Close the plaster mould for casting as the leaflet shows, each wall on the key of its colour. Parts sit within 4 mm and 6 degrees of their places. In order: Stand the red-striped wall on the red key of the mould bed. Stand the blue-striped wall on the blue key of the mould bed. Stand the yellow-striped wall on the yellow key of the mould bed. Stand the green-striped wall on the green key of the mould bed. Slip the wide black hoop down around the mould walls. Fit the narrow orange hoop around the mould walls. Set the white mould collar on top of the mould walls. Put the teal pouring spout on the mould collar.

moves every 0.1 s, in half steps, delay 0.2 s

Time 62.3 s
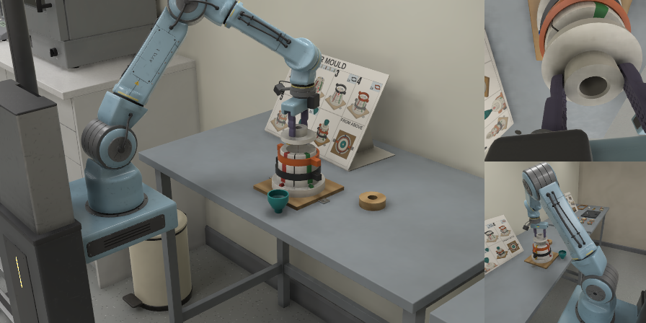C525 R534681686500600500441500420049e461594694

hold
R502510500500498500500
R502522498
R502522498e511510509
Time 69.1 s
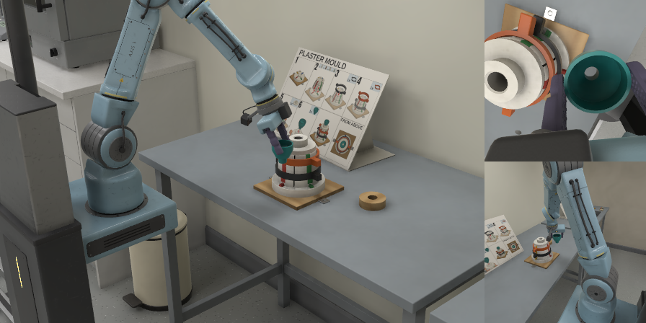C525 R524675668538591486465500406055e439580684

R541470580e513518541
R530496556
R514520527
R504524506
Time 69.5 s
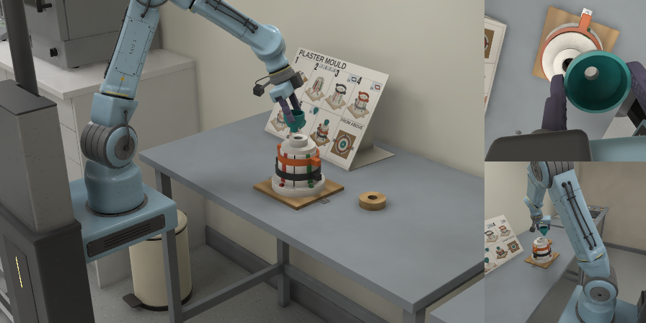C525 R533666687538591485464499407055e441583693

R500512500
hold
hold
R502510500
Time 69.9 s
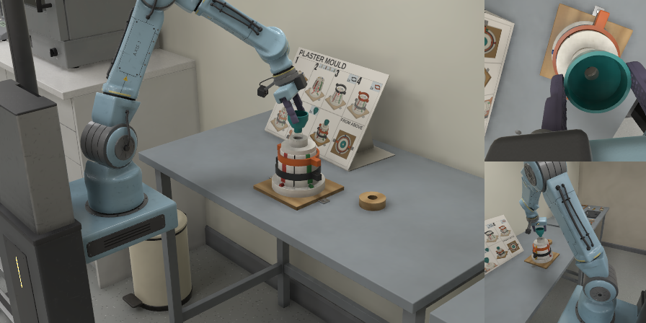C525 R533669687538591485464500407055e442584694

R504520500502498500500
R504524500
R502520500
R500518502
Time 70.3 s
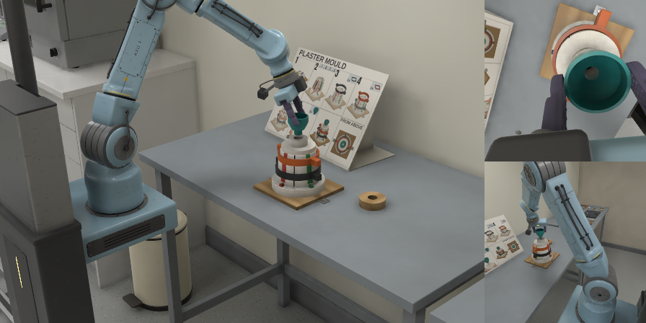C525 R534672687538591486465500406055e444585694

R500516500
R500514498
R500514500
R500508500
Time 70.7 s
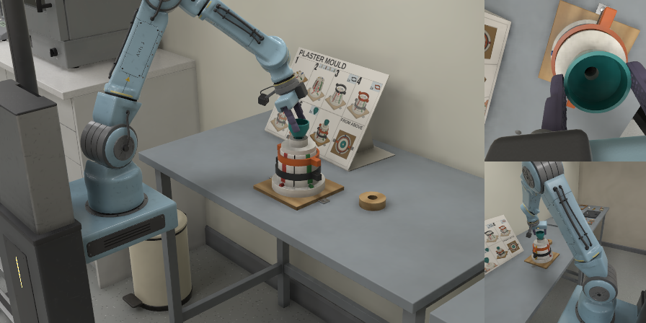C525 R534676687538591486465501406055e446586695

hold
hold
R500502500500500500512
hold
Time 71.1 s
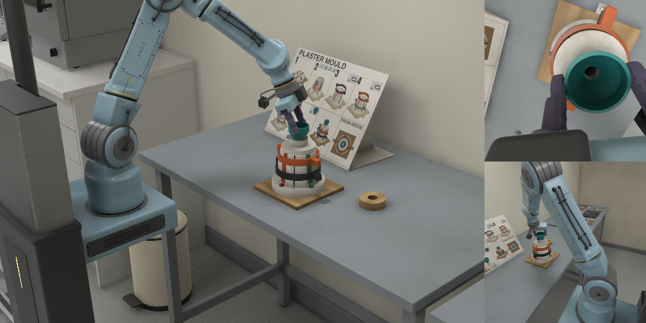C525 R534677687538591486465500406055e446586696

hold
hold
R500492502
R502482506
